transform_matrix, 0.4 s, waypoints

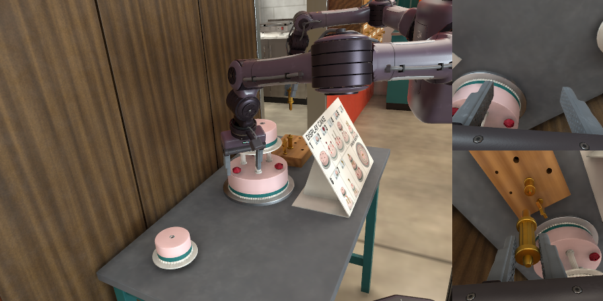R 516 -436 281, 16 20 -97, -78 62 0, 25. L 570 153 239, 13 -23 -97, 87 50 0, 77. Base. Camera 317 1022 696, 30 -86 -40, -95 -28 -10
right matrix: -0.602 -0.782 0.162 0.516 -0.756 0.624 0.197 -0.436 -0.255 -0.004 -0.967 0.281; gripper: 0.025
left matrix: -0.481 0.867 0.129 0.570 0.837 0.498 -0.225 0.153 -0.259 0.000 -0.966 0.239; gripper: 0.077
base: 0.000 0.000 0.000

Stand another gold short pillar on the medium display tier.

right matrix: -0.637 -0.752 0.173 0.540 -0.726 0.660 0.193 -0.340 -0.259 -0.003 -0.966 0.354; gripper: 0.012
left matrix: -0.481 0.867 0.129 0.570 0.837 0.498 -0.225 0.153 -0.260 0.000 -0.966 0.239
